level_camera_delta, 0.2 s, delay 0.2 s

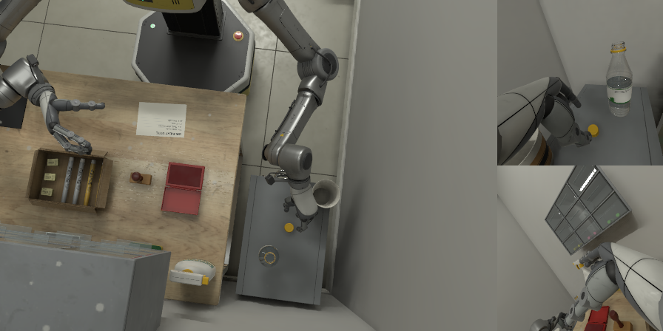R -399 1052 266, 98 14 -17, -12 -31 -94, 104, tips 9 -10 133, 25 112 135, 7 113 135, -11 113 131. L 120 1390 45, -22 92 -33, -55 16 82, 35, tips 13 -15 134, 16 -86 135, 6 -47 80, -10 -44 71. Camera 1495, -1 99 15, 100 1 0

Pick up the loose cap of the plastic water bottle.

R500500500500500500500 L504538478519486501497t500499499i500501500m500500501r500500499
